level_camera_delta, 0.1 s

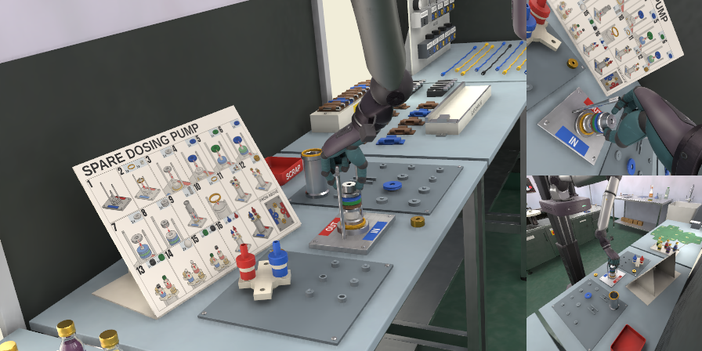R 107 458 1220, 9 97 22, -93 0 38, 19, tips 15 21 124, 15 68 125, 7 43 68, -10 40 61, -22 39 54. Base. Camera 1369, -4 32 95, 99 13 0

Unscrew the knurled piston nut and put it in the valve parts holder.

R502499496507559496499t501500500i500499501m499500507r500500505l501499506 B500500500
